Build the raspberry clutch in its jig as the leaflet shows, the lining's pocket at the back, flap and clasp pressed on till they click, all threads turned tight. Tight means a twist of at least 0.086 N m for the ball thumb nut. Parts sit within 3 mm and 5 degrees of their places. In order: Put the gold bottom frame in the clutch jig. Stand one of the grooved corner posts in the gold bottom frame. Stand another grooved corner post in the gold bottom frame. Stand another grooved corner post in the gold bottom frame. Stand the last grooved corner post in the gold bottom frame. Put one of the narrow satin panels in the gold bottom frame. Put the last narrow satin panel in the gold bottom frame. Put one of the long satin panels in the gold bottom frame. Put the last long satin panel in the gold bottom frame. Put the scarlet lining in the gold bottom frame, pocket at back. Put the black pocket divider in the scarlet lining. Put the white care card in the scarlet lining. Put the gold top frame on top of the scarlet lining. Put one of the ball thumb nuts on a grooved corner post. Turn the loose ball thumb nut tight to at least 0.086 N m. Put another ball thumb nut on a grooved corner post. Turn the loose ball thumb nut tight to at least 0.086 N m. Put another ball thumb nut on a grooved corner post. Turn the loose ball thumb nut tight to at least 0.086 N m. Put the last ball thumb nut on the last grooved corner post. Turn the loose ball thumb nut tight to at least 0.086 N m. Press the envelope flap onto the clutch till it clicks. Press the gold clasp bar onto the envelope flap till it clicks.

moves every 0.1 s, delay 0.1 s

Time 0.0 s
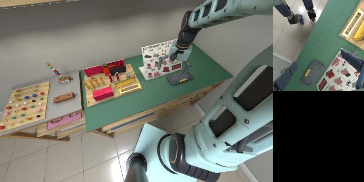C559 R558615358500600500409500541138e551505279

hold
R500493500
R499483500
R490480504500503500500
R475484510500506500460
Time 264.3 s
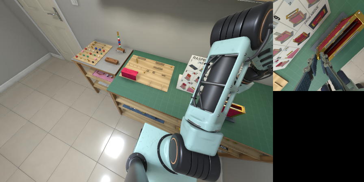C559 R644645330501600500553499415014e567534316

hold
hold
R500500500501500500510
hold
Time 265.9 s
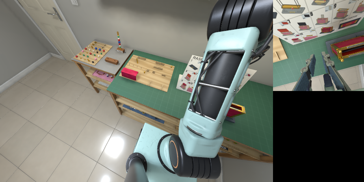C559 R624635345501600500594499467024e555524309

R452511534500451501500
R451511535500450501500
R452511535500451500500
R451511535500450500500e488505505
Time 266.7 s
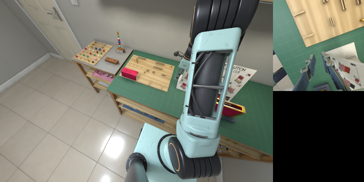C559 R580645377501600499532501595024e544526313

R452511535501450501500
R452511534500451500500
R451511535500451500500
R453511535501452501500
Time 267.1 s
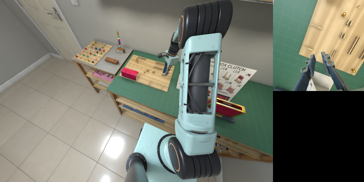C559 R561650390501600499467501594024e542531317

R452512535501450501500
R454512534501452500500
R452511534501451500500
R454510533500453501500
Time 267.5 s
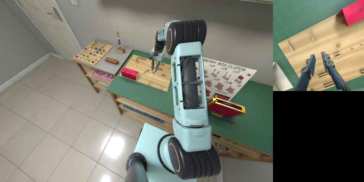C559 R537655407501600500408501538024e538547328

R459511530500458501500
R470518523501469501500
R481525514501480500500
R491526507501490500500
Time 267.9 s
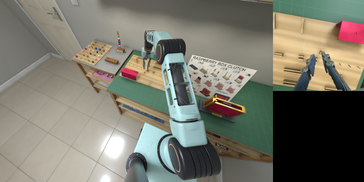C559 R524661416501600499400501494024e535560334

R497521503
R500512501
hold
hold
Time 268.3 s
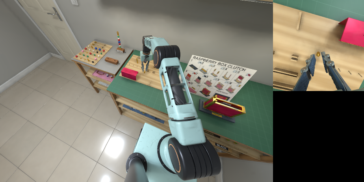C559 R523669418501600500401501488024e534568336

hold
R501506500
R501513500
R501516500
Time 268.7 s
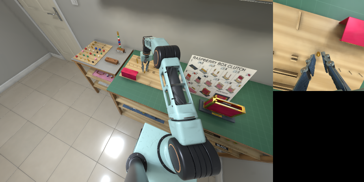C559 R523671418501600500401501489024e534569336

R500514500
R500508501
R500505500
hold
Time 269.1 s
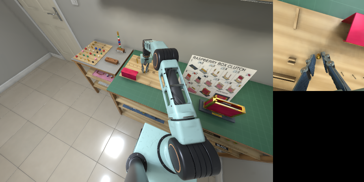C559 R523675418501600500401501489024e534572337

hold
hold
R500500500500500500477
hold
hold
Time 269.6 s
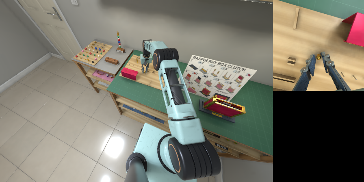C559 R523676418501600500401501489018e534572337

hold
hold
hold
hold
